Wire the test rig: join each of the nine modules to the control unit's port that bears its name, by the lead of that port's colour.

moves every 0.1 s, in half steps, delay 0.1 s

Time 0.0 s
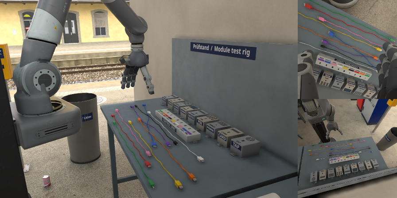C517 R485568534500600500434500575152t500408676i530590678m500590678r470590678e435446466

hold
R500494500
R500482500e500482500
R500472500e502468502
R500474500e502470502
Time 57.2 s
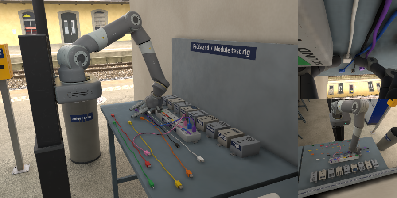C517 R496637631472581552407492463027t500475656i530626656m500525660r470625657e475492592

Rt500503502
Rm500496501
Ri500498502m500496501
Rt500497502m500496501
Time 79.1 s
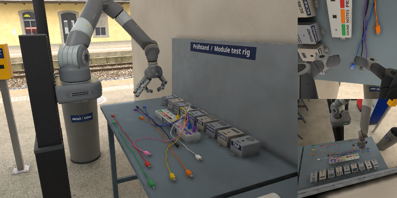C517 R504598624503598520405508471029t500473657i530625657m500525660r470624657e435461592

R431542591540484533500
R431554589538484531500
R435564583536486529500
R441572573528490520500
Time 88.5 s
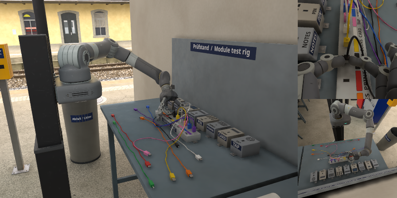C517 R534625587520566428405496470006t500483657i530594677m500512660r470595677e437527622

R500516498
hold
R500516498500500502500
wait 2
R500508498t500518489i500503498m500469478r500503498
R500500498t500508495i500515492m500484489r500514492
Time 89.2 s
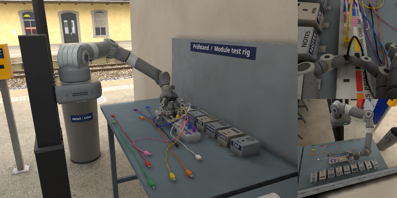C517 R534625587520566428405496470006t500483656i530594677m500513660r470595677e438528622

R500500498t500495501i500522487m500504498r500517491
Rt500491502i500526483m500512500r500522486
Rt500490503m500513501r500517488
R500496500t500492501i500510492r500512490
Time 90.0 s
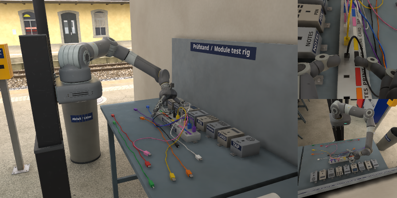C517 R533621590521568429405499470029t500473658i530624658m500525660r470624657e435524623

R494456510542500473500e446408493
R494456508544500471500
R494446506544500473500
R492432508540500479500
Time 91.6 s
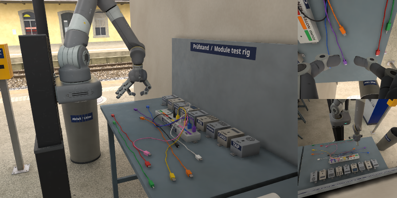C517 R476600609493597521402498479028t500473658i530624657m500524660r470625657e430449579

R408542525536484519500e558528519
R414552527534484518500e563550541
R420560525530486514500e563568557
R424570523522490510500e551578569
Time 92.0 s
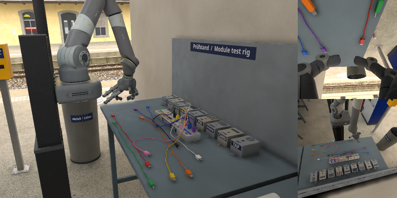C517 R455609615477587543406492466028t500473658i530624657m500524660r470625657e442454581

R428570519514494506500e535580569
R440556511508498504500e515562554
R456536501
R476518498
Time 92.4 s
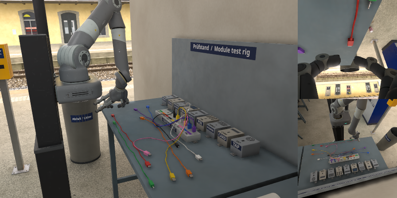C517 R440622619471581551408492461028t500473658i530624657m500524660r470625657e448469594

hold
R500500502
hold
hold
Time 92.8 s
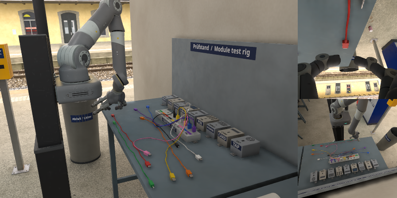C517 R437625619471581552408492461028t500473658i530624657m500524660r470625657e448471596

R496528510500498500500
R494554518500496500500
R494554516
R496538508
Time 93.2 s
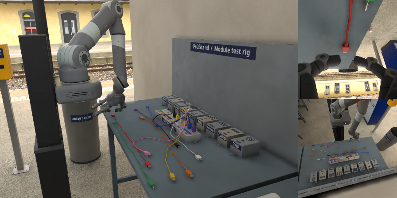C517 R436631621470581551409492459028t500473658i530625657m500524660r470625657e450477601

R498524500
R500518498
R500518500
R500518500
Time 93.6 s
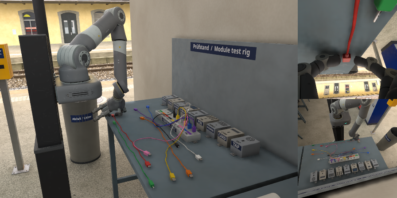C517 R435637622470580551409492459027t500474657i530625657m500524660r470625657e452484604

hold
R498514496t500498504
Rt500498503i500499501m500496499r500499501
Rt500501502i500493506m500492497r500495504
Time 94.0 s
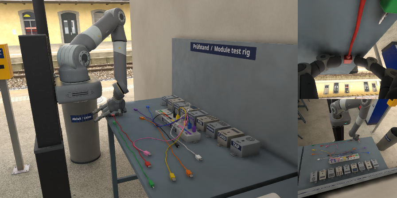C517 R436638622471580552409494459025t500476655i530625657m500524660r470625657e452485605

Rt500505500m500486494r500493506
Rt500512496i500492506m500478487r500493506
Rt500519493i500492506m500472482r500492506
Ri500492506r500492506
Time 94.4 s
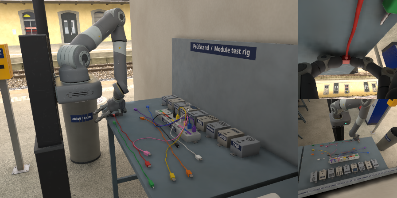C517 R436638623471581552409494459013t500478654i530618663m500514656r470619662e451485605

R494508494t500519492i500492505m500473483r500492506
R494498494t500519492i500492505m500472482r500492505
R494482494i500492505r500492505
R498458498t500518490i500492505m500471480
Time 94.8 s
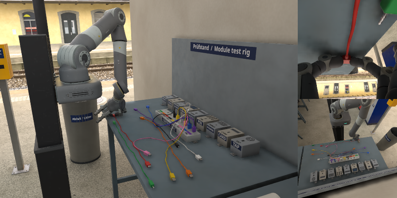C517 R436638622470581551409493459012t500480655i530608669m500515658r470610669e451485605

R502442500t500515492i500492505m500474483r500493504
R500458498t500512494i500491504m500479487r500492505
Rt500509496i500492504m500483490r500491504
Rt500507497i500495502m500486492r500495502
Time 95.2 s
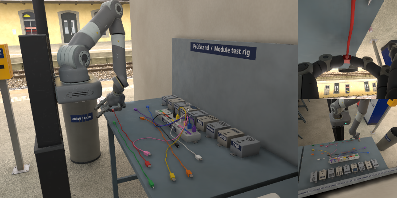C517 R436628622470581551409492459011t500481656i530599675m500515658r470601674e449475599

Ri500496501m500487493r500499500
Ri500498500r500498500
R502496500i500500499
R516480502492500496500
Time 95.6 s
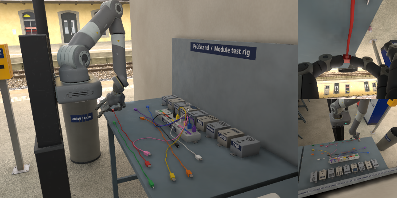C517 R435628622470581551409492459012t500480656i530592677m500515659r470596676e449475599

R532462502484500494500t500510496i500502499m500484492e456442473
R544450501478498492500t500512495m500481490r500501500e430434471
R554444501474498488500t500511496i500501500m500483491e412438473
R564444501470500486500t500514493i500501500m500478486e406452481
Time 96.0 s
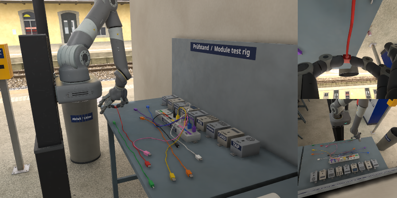C517 R440622622472585545409491459011t500480656i530593676m500515659r470593676e440465594

R570454497468500486500t500516491m500474483e408476499
R574462493466500484500t500518489m500471480e418496511
R580468489462500481500t500519488m500469477e432510521
R594474483454502479500t500520487m500468476e439534541
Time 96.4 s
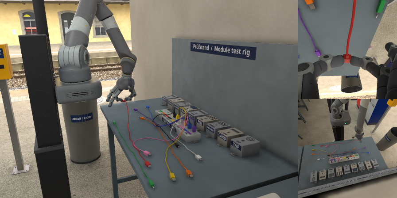C517 R457611620482596521408491461011t500481657i530595676m500515659r470595676e422458593

R606480478448502477500e443562563
R610486476446500475500
R610490476446498473500
R610492472448498473500
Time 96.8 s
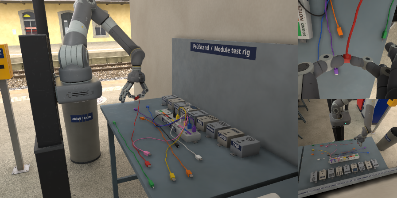C517 R479606614497599486407492464011t500481657i530595676m500515659r470595676e412470604

R612494470448500475500
R617498466448500475500
R619504462448500475500
R617514458450500477500
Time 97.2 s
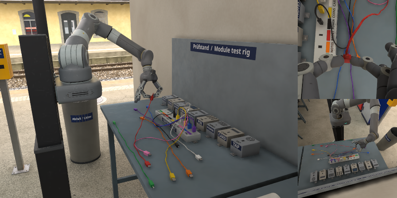C517 R504604607514585450406495466011t500481657i530595676m500515659r470595676e413494618

R607532462458498481500
R582562471472498486500
R552578481486498492500
R524570490494498496500
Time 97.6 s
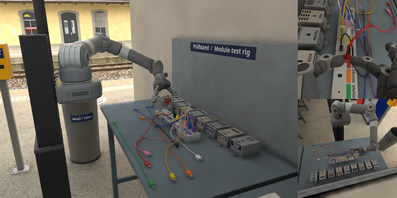C517 R527610599523564427405497468011t500481657i530594676m500515659r470595676e426521624

R508550496
R500524500t500520488m500468477
Rt500518489i500499501m500471480r500499500
Rt500514492i500496502m500475484r500496501
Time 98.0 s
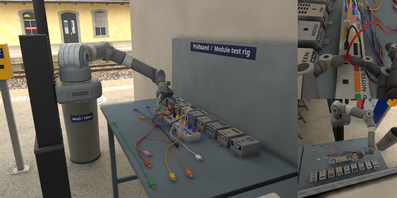C517 R530621598525562425406498467011t500481657i530594676m500515659r470595676e430531624

Rt500511494i500493503m500480488r500494502
Rt500509496i500496501m500483491r500497501
Ri500501500r500501500
R500504500
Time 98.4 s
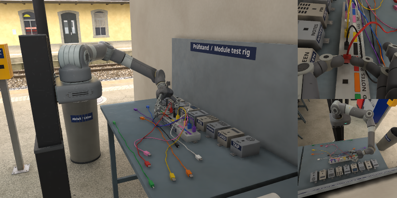C517 R530621598525562425406498467011t500481657i530589678m500515660r470590678e430531624

R500506500t500509495i500504498r500503499
R500508500
R500508500
R500508500
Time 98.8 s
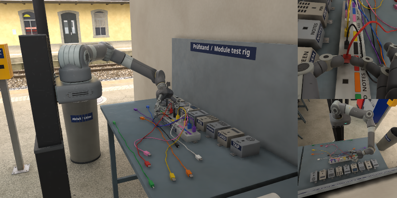C517 R530622598525562425406498467011t500481657i530593677m500515660r470593677e430532624

R500508500
R500508500t500510495i500501500m500483490r500502499
R500510500t500512493m500479487
Rt500515491m500476484
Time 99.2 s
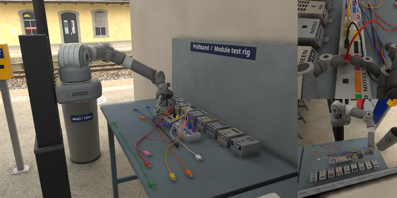C517 R530624598525562425406498467011t500481657i530594676m500515660r470593677e430533624

Rt500517490m500473482
Rt500518489m500470479
Rt500520487m500467476
hold
R500510498
R500514498
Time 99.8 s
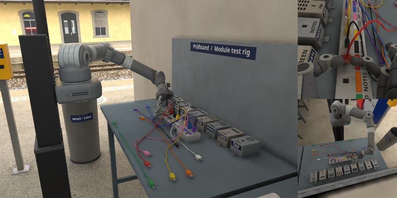C517 R530624598525562425406498467011t500481657i530595676m500515659r470595676e430533624

R500516498
R500520498
R498522498
R500520498
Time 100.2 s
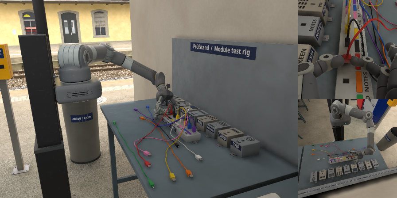C517 R530626598525562425406498467011t500481656i530594676m500516659r470595676e431534624

R500520498t500520488m500468477
R500518498500502502500
hold
hold
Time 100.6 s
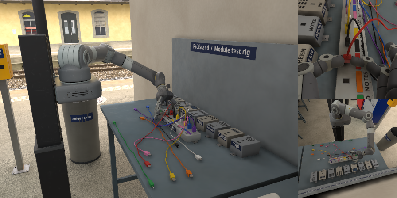C517 R530626598525561425406498467011t500482656i530594676m500516659r470595676e431535624

R498508498t500517490m500471481
R498500498t500507496m500487493
R500498496t500499500m500499500
Rt500498500m500502500
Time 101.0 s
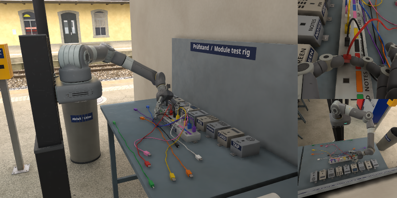C517 R530626598524562425405498467011t500481657i530594676m500516659r470595676e431534624

R500500496t500497500m500503500
R500498500t500496500m500504500
R496480512502500498500t500492500i500513494m500509500r500512494
R492462524508500496500t500492501i500517491m500507500r500517491
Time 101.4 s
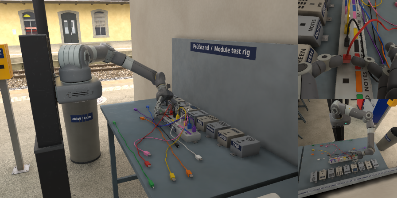C517 R530625598524562425405498467017t500478657i530594676m500519660r470595676e431534624

R490456524522500488500t500496501i500520487r500517490
R492458516536500481500i500518487r500516489
R494458510544500475500i500514490r500514490e438416499
R494458508546500475500i500509493r500510492
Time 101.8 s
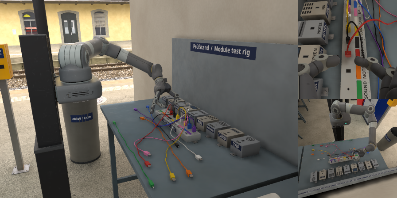C517 R528617603530570436406511468030t500472657i530615664m500525660r470613666e422523625

R494452506546500475500r500506495
R494442506544498477500
R490420506532494492500i500503497r500505496
R482406504522490512500i500503497
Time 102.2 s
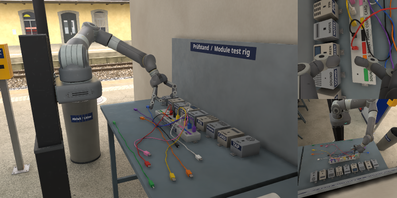C517 R527604605546582466411540477030t500472658i530622659m500525660r470621660e410503622

R468422502520482528500r500504497e517372438
R452450495523476536500i500503497r500501499e525388434
R442476491527476540500e545396427
R440496491527474542500
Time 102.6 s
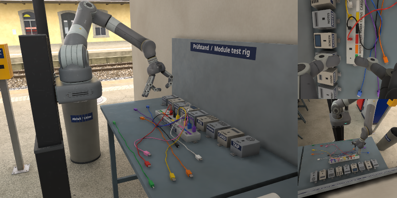C517 R518590606531594487408526470030t500472658i530622659m500525660r470625657e411476609

R444508491527474540500
R446516491529474540500r500502498
R448524491531474540500
R454530491531474540500e599496463
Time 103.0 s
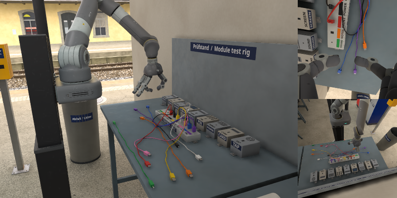C517 R506591604506599508410509458030t500472658i530622659m500525660r470623659e427458592

R460540493531474540500e598524487
R464548495531476538500e606544496
R468560494531476538500
R472570494531474536500
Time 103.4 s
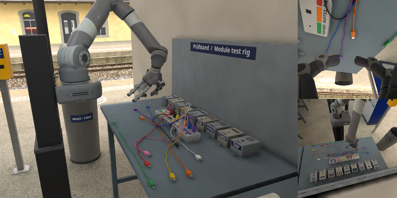C517 R496599604475592529419496442030t500472658i530622659m500525660r470623659e448462587

R476584494528480530500
R478592494520486522500
R480580496
R486560498504498504500
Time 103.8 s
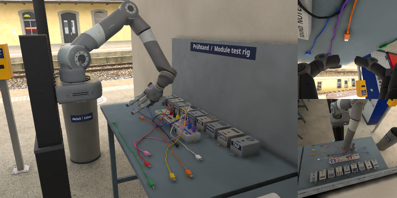C517 R489619603450577540431492428030t500472658i530622659m500525660r470623659e471480587

R490534500
hold
hold
hold
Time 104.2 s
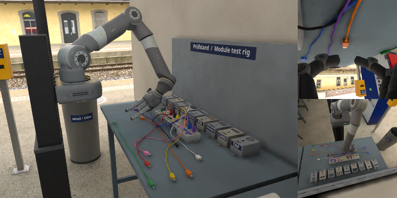C517 R488625603449576541431492428030t500472658i530622659m500525660r470623659e475487588

R494528504498508498500t500503500i500503497m500498500r500502498
R488556510498516498500t500504499i500501499m500493498r500501499e508534516
R488554510500512500500t500502500i500503497m500498500r500502498e510540516
R494538504t500505498i500501499m500491497r500501499e510530508
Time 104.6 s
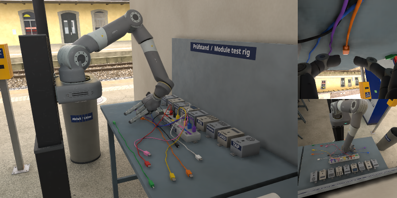C517 R486632604452576543426492433024t500474657i530621660m500522659r470622660e476490589

R498526500t500500501i500504497m500502501r500503497
R500520500i500505496r500504496
R500516500i500503497
R500514498m500502501
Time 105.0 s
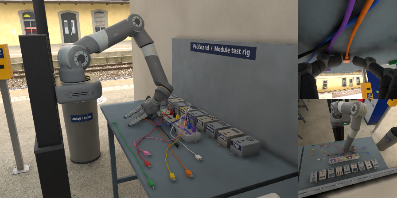C517 R486637605452576543426491434022t500476657i530626656m500522659r470621660e478496591

Ri500498501r500505496
Rt500497502i500498502
Ri500497502r500503497
Ri500497502
